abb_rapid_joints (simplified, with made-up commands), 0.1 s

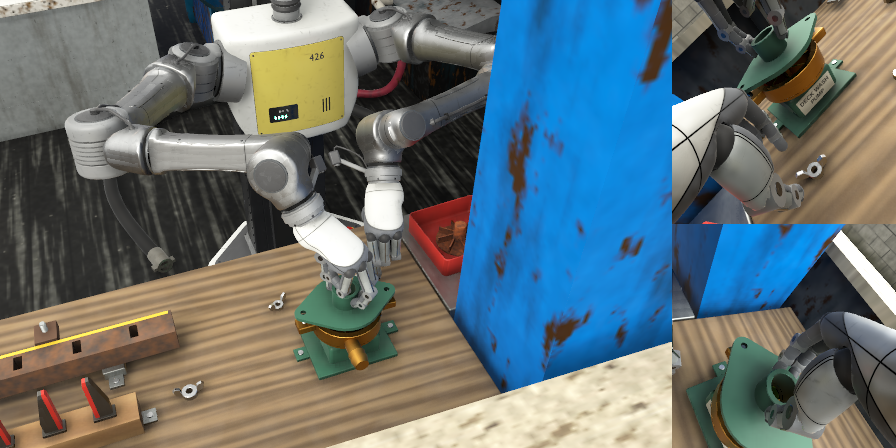R joints 90 56 -71 96 84 -62 30, 743 -126 130, 0 0 -100, 84 55 0, 35, tips 14 24 134, 26 75 136, 7 75 135, -11 47 60. L joints 96 43 -77 99 -115 67 -115, 629 -25 50, 7 -3 -100, -95 32 -8, 26, tips 14 -21 134, 16 -80 135, 7 -47 80, -11 -43 71. Torso joints 500. Base. Camera 1427 -383 913, -71 25 -66, 35 94 -2
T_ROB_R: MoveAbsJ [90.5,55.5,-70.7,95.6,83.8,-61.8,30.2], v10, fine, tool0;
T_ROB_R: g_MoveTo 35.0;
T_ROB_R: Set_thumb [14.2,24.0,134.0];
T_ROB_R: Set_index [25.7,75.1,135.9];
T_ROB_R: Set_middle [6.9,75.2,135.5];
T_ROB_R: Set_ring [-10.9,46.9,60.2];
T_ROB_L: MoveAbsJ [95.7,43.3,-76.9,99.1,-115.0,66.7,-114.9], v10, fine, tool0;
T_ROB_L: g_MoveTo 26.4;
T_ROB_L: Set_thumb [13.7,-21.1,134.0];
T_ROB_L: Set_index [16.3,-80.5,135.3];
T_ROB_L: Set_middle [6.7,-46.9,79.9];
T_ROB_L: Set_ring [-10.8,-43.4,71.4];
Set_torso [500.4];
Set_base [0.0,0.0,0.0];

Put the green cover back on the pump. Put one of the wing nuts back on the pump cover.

T_ROB_R: MoveAbsJ [90.0,55.6,-70.8,96.1,83.2,-61.5,30.6], v20, fine, tool0;
T_ROB_R: g_MoveTo 20.5;
T_ROB_R: Set_thumb [16.2,59.0,122.0];
T_ROB_R: Set_index [23.8,56.2,129.5];
T_ROB_R: Set_middle [6.4,57.9,129.1];
T_ROB_R: Set_ring [-11.6,46.3,60.0];
T_ROB_L: MoveAbsJ [95.7,43.3,-76.9,99.2,-115.0,66.7,-114.8], v10, fine, tool0;
T_ROB_L: g_MoveTo 26.1;
T_ROB_L: Set_thumb [13.8,-20.4,133.9];
T_ROB_L: Set_index [16.4,-81.0,135.2];
T_ROB_L: Set_ring [-10.8,-43.4,71.5];
Set_base [0.1,0.0,0.0];
